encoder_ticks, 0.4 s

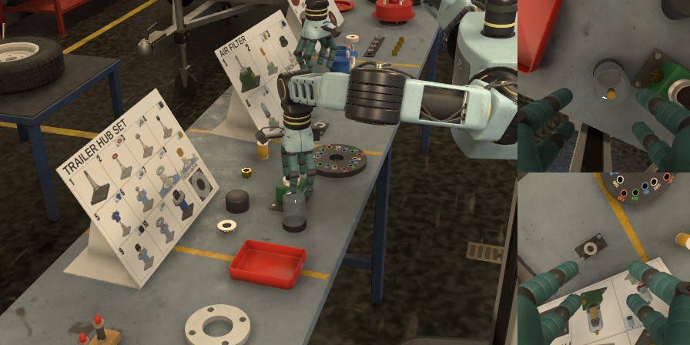R joints 129 71 -122 101 102 -93 -19, 453 -378 219, 0 0 -100, 69 72 0, 46, tips 19 -31 131, 19 31 131, -19 31 131, -19 -31 131. L joints 112 31 -117 101 -74 72 -9, 463 105 134, 0 0 -100, 29 -96 0, 58, tips 19 37 131, 19 -37 131, -19 -38 131, -19 37 131. Torso joints 725. Base. Camera 340 1418 904, 14 -86 -50, -99 -14 -4
3512,2861,661,3201,3207,994,1830,46,19,-31,131,19,31,131,-19,31,131,-19,-31,131,3321,2397,715,3201,1205,2862,1940,58,19,37,131,19,-37,131,-19,-38,131,-19,37,131,725,0,0,2048

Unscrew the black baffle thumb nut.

3512,2860,661,3201,3207,994,1830,46,19,-32,131,19,31,131,-19,31,131,-19,-31,131,3302,2375,794,3163,1209,2936,1339,48,19,32,131,19,-32,131,-19,-33,131,-19,32,131,724,0,0,2048
